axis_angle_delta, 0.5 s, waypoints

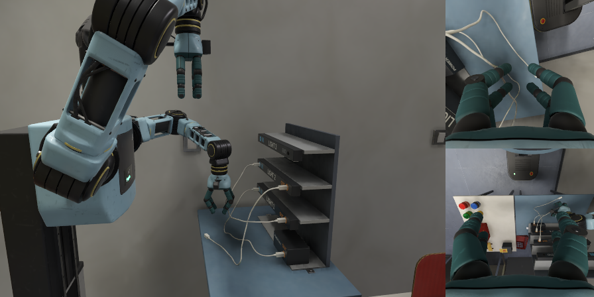R 281 -47 575, 0 0 -100, 0 100 0, 112, tips 19 -66 131, 19 66 131, -19 66 131, -19 -66 131. L 389 211 164, 0 0 -100, -96 27 0, 25, tips 19 20 131, 19 -20 131, -19 -20 131, -19 20 131. Base. Camera 264 -735 564, 14 97 -18, 99 -14 0

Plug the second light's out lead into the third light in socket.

right position: 0.0 0.1 0.0; rotation: -0.65 -0.76 0.02 0.1
left position: -3.1 7.0 -10.6; rotation: -0.03 0.01 1.00 32.9; gripper: 2.4; thumb: 0.0 0.0 0.0; index: 0.0 0.0 0.0; middle: 0.0 0.0 0.0; ring: 0.0 0.0 0.0
base: 0.0 0.0 0.0
